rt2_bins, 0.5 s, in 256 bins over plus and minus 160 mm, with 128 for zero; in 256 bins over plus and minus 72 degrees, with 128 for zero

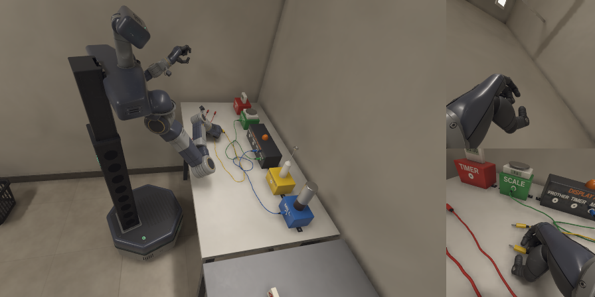R 489 -31 -3, 18 39 -91, 91 -42 0, 12, tips 18 28 106, 18 66 108, 6 43 74, -10 40 66, -22 39 60. L 475 289 384, 99 0 -17, -17 0 -99, 12, tips 17 -28 107, 17 -67 108, 6 -43 74, -10 -40 66, -22 -39 59. Base. Camera -170 -921 872, 49 57 -66, 82 -55 14

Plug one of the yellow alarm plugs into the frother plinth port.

0 128 130 128 128 128 128 243 128 132 128 129 122 129 128 128 128 128 128 128 128 128 128 128 128 128 128 128 128 224 128 128 128 128 128 128 128 128 128 128 128 128 128 128 128 128 128 128
